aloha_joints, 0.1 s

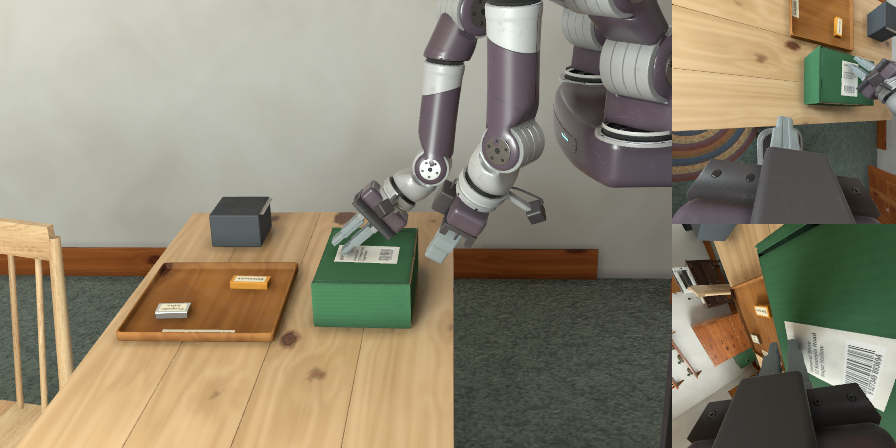R joints -30 51 45 76 38 -41 83, 530 -19 890, 74 -3 -67, -67 3 -74, 14. L joints 41 39 9 134 101 34 -150, 360 288 1003, 43 -36 -83, -20 -93 30, 0. Torso joints 827. Base. Camera 372 1487 1520, 10 -93 -36, -99 -9 -5
[0.720, 0.678, 0.149, 2.334, 1.761, 0.600, -2.615, 0.00, -0.526, 0.892, 0.785, 1.320, 0.655, -0.720, 1.452, 0.15, 0.827, 0.000, 0.000, 0.000]

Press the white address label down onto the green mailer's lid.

[0.719, 0.680, 0.147, 2.332, 1.758, 0.600, -2.610, 0.00, -0.527, 0.902, 0.784, 1.313, 0.655, -0.717, 1.453, 0.15, 0.827, 0.000, 0.000, 0.000]
